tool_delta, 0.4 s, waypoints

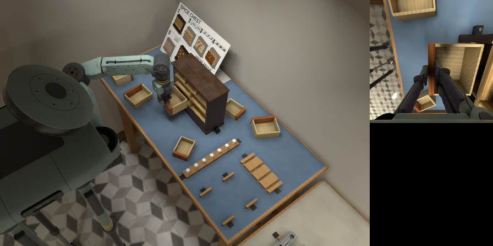R -97 1216 989, 0 100 0, 82 0 57, 12. Base. Camera 1339, 0 82 58, 100 0 0

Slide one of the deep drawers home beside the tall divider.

R500508500499501500488 B500500500
